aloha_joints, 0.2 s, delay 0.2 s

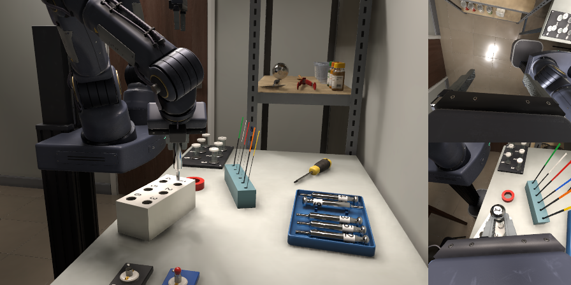R joints 66 31 29 82 -2 93 -139, 335 -421 166, -17 69 -70, 97 24 0, 18. L joints 65 -22 7 79 -8 105 -62, 150 469 457, 0 0 -100, 0 -100 0, 110. Torso joints 564. Base. Camera 508 -1163 362, -12 96 -25, 99 13 0
[1.139, -0.376, 0.115, 1.378, -0.142, 1.834, -1.083, 1.00, 1.156, 0.549, 0.512, 1.439, -0.038, 1.615, -2.430, 0.17, 0.564, 0.000, 0.000, 0.000]

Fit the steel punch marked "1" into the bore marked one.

[1.139, -0.376, 0.115, 1.378, -0.142, 1.834, -1.083, 1.00, 1.157, 0.567, 0.507, 1.443, -0.048, 1.598, -2.440, 0.00, 0.564, 0.000, 0.000, 0.000]
